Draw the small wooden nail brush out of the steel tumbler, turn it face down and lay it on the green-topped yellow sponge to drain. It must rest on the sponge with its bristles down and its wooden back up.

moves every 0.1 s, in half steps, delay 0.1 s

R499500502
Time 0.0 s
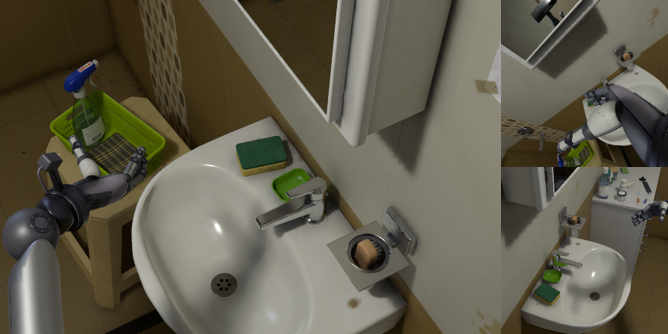C554 R442728426487515598591541506080t513490603i518589604m503590605r489590602e434724309

Rm500499500
Ri498500500m500484499r500491501
Ri496500500m500463488r500464495
Ri496500500m501452468r502446473
Ri497500500m502463463r502455456
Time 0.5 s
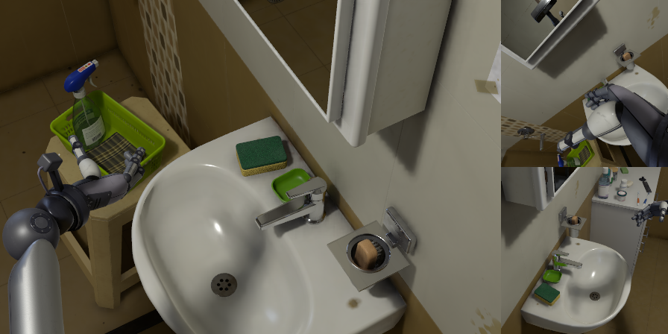C554 R442729426487515598591542506065t513490603i514589604m504546586r490544589e434724309

Rm502483472r502478460
Rr501496477
Rm500498494
Rt500501500m500500496r500501497
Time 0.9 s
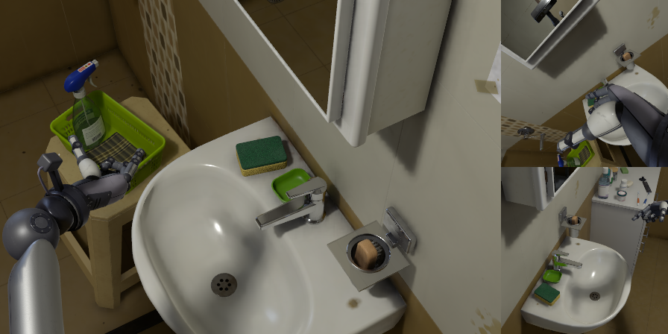C554 R442728426487515598591542506060t513489603i513589604m505537566r492533557e434724309

R510504499t500509501i500492501
R528512496498502499500t500513501i500489501
R556524492493510498500t500515501i500487501
R580534489487520498500t500513500i500487500
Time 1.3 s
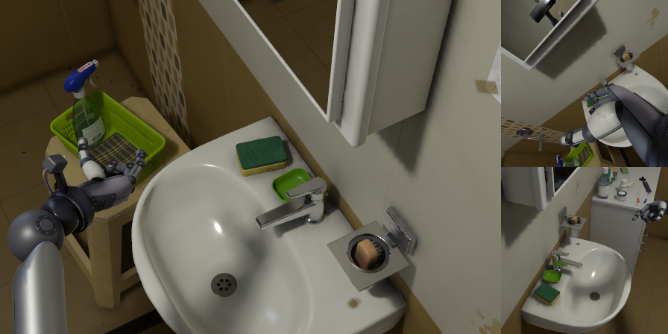C554 R448731424490517598591541503041t513503605i513576605m505537563r491534556e434726308

R599542488480530497500t500506500i500493500m500500499
R608548485474536497500t501522498i501478498m500500497r500500498
R612550484472540496500t500504500i500496500m500500499r500499500
R614550483469542494500t501520497i501481497m500500499r500500499
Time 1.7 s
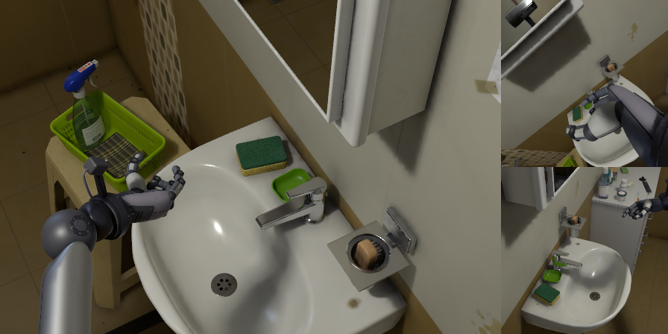C554 R467740421510531595590538478019t513517604i513561605m505537561r491534555e436725311

R614550485471542494500t499493500i499508500m500500502r500500501
R614550485471542494500
R615550487471542494500m500500501
R614550485471542494500i500505501
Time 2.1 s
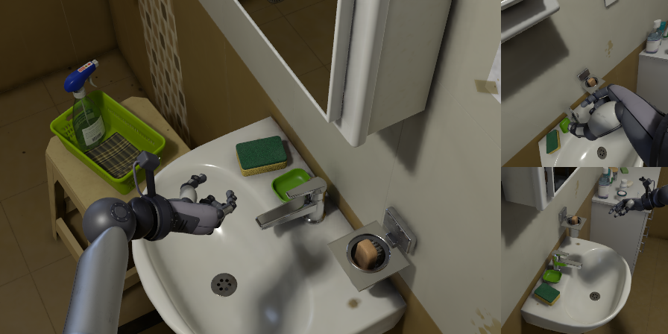C554 R486748418531544584583530454026t512513604i513567605m505537563r491534555e440721319

R613550488472542496500
R613550488472542496500
R613550488471542494500
R615550487471542494500
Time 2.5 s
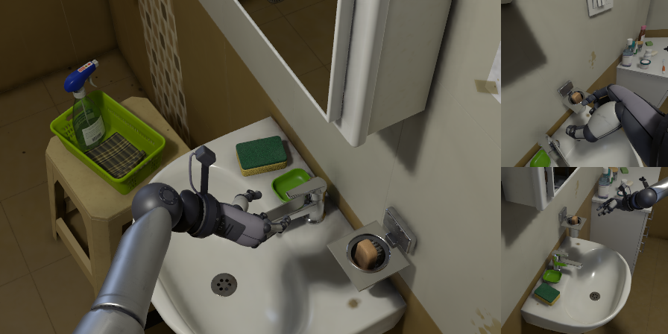C554 R509758415553557563567516428029t512511604i513569606m505537562r491534555e444718334

R615552487471542494500e534520603
R615552487472542496500e533534607
R607556494478534496500
R594562500484522496500
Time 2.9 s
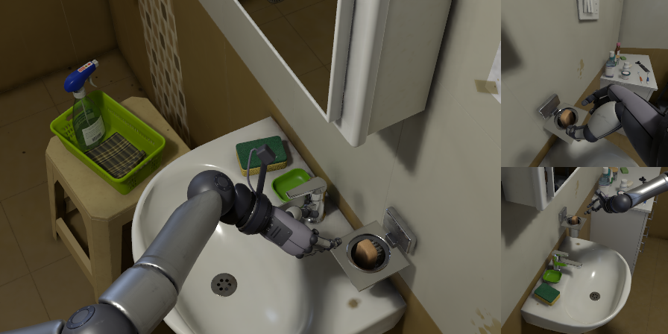C554 R527767412565564541551504414029t512511604i513569606m505537562r491534555e450722351

R571562506491512496500
R548554509
R526536509
hold
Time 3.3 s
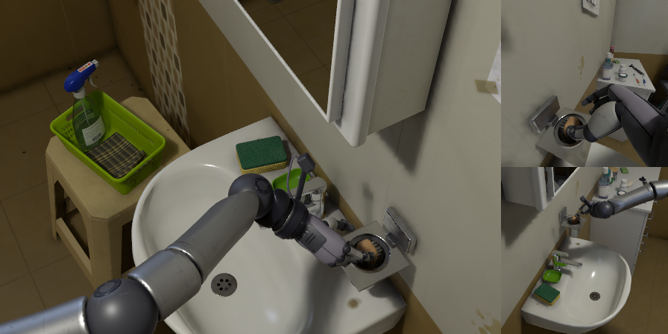C554 R538777413568565535546500411029t512511604i513569606m505537562r491534555e453730361

hold
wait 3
R496496501
hold
hold
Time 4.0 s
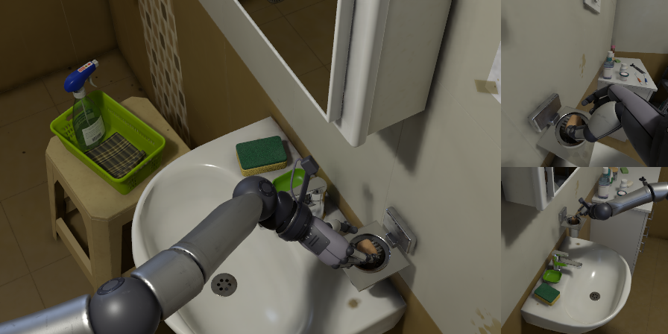C554 R538777413568564535547500411029t512511604i513569606m505537562r491534555e453731361

R496496501
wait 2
R498500501
R503510503
R509522508500502500500
R511534509
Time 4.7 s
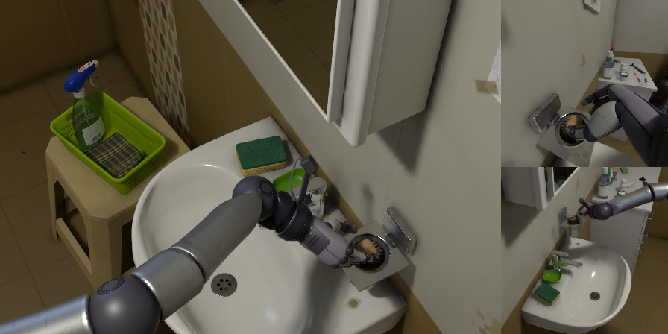C554 R539779413568564535546500411029t512511604i513569606m505537562r491534555e454732362

R511540509
R509536508502500499500
R503528503
hold
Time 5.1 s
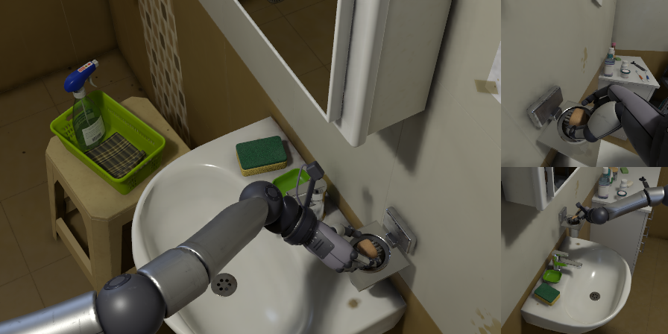C554 R541785415568564535546500411029t512511604i513569606m505537562r491534555e454736365

R496504501500500500500
hold
hold
Rt501505501i500496500
Ri500495500
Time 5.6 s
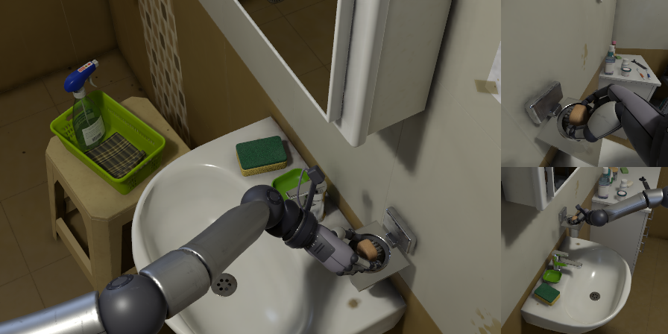C554 R541786415568564535546501411029t512511604i513568606m505537562r491534555e455737365

Rt501505500
Rt500505500i500494500
Rt500505500i500494500
Rt500499500i500494500
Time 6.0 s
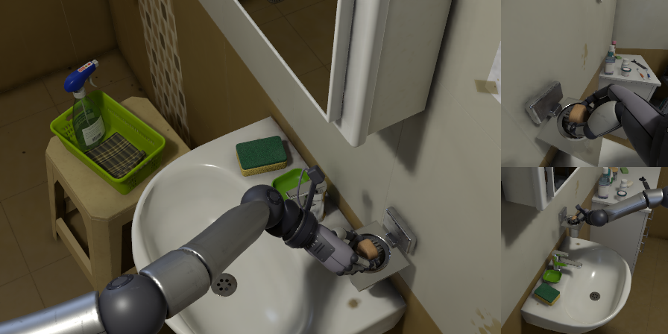C554 R541786415568564535546501411021t513516605i513562606m505537562r491534555e455737365

Rt500508498i501490498
Rt502526492i503474491m500500498r500500498
Rt504541482i506462481m500500497
Rt505544478i507460477r500500497
Rt506545477i509459476m500500497
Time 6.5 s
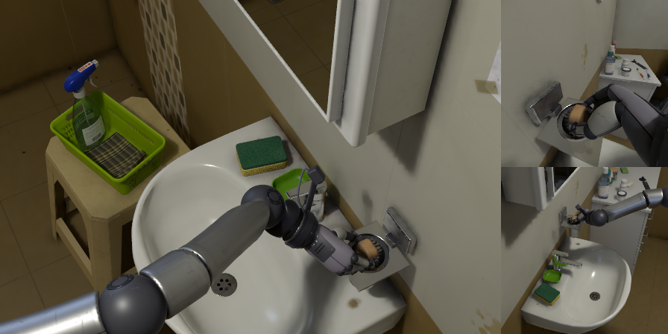C554 R541786415568564535546501411018t513518604i513559605m505537560r491534553e455737365

Rt506544478r500500498
Rm500500497r500500498
Ri508457476r500500498
hold
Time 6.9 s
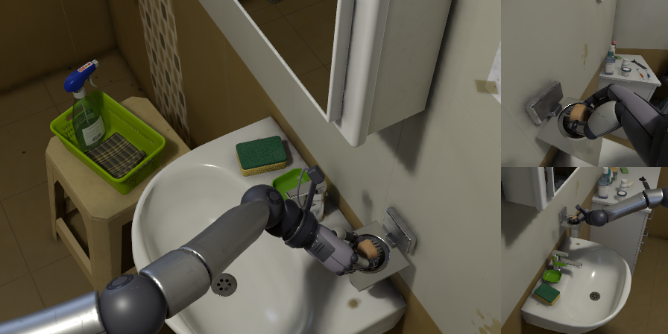C554 R541786415568564535546500411017t513519604i512561605m505537557r491534551e455737365

Rt505542478m500500498r500500498
Rm500500498r500497504
Rr500500509
hold
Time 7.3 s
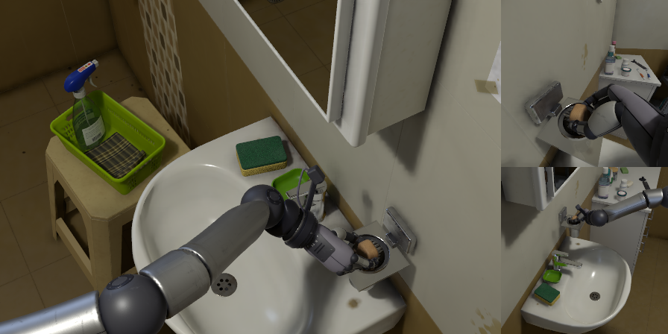C554 R541786415568564535546501411017t512520604i513561605m505537555r492532554e455737365

Rt506541479r499502510
Rr499503510
Rr499504510
Rr500505510
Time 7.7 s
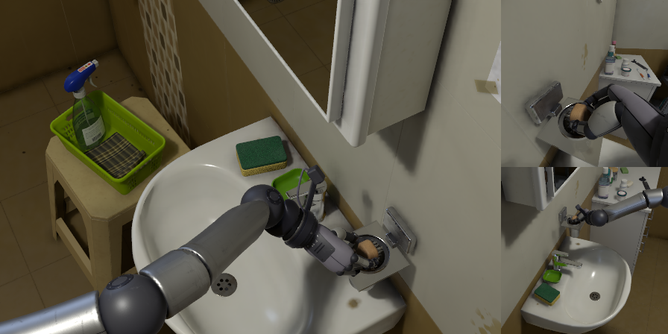C554 R541786415568564535546501411017t513520604i513561605m505537554r491535565e455737365

Rr500506510
Rr500506509
hold
Rr500503506
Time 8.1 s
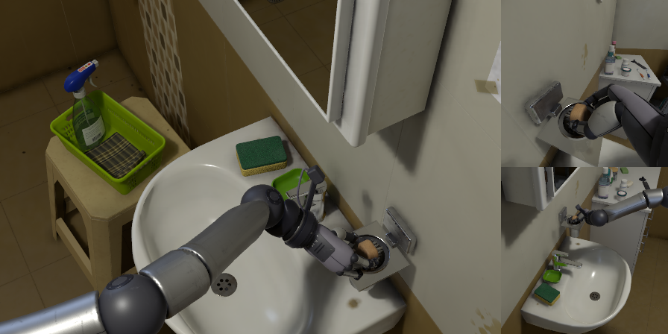C554 R541786415568564535546501411017t513520604i513561605m505537554r490542577e455737365

Rr500502506
Rr499502506
Rr499502506
Rr498503506
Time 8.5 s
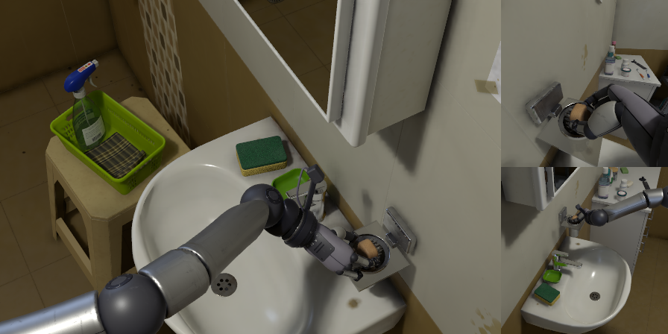C554 R541785415568564535546500411017t513520604i512561605m505537554r490543583e454737365

R500492500r498504506
R500478500
R501460502
R498442501r502502505
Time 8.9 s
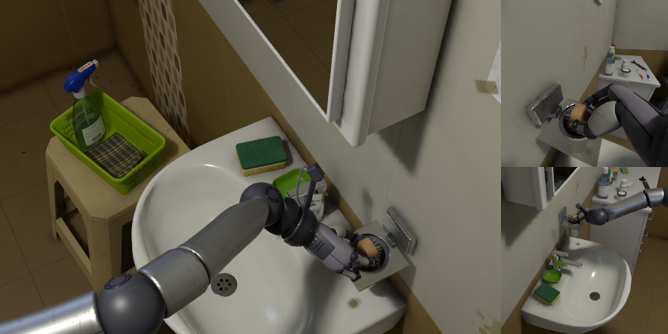C554 R541784415568565535546500411017t513520604i512561605m505537554r488546589e454735365

R496440501r502502504
R494448500r502502504
R496470501r500503504
R498484501r500503504
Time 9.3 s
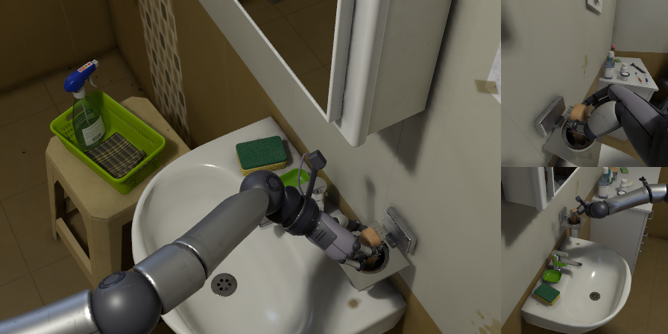C554 R541775415568564535546500411017t513520604i512561605m505537554r490549593e453732364

Rr500503504
hold
hold
R496476501
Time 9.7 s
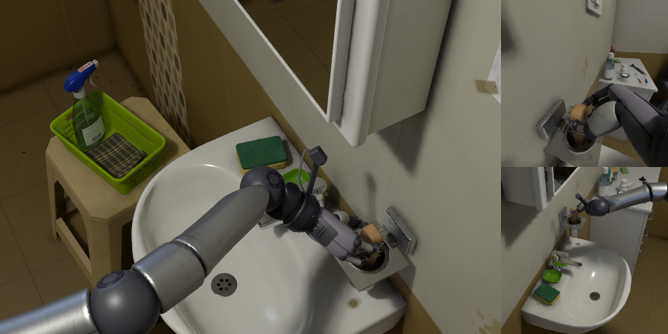C554 R541774415568564535546501411017t513520604i512561605m505537554r490552598e453731364

R493452504498500499500
R477430515493492496500
R457426529484482494500
R438448543469466488500
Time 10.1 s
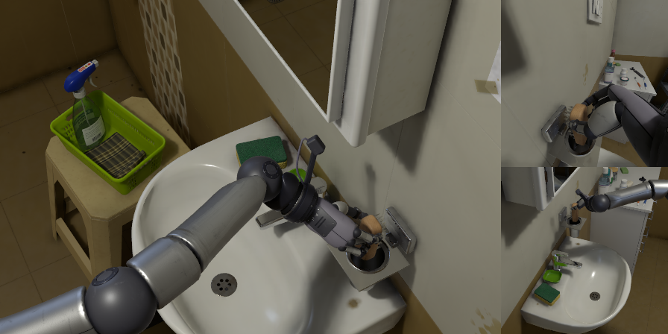C554 R537763418567565536551495414017t513520604i512561605m505537554r490552598e451727363

R428476552458452483500
R428502559449444482500
R429512563446440480500
R433518563446440480500
